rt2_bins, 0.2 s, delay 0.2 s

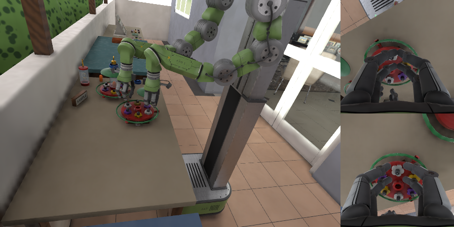R 559 -37 110, 4 6 -100, -51 -86 -8, 25, tips 18 -21 146, 18 21 146, -18 20 146, -18 -21 146. L 426 66 126, -3 -5 -100, 40 91 -6, 0, tips 18 6 146, 18 -7 146, -18 -6 146, -18 6 146. Base. Camera 544 878 611, -22 -81 -54, -97 18 13

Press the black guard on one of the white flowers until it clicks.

0 128 128 128 128 128 128 203 128 128 128 128 128 128 128 128 128 128 128 128 128 126 126 128 128 124 255 128 128 128 128 128 128 128 128 128 128 128 128 128 128 128
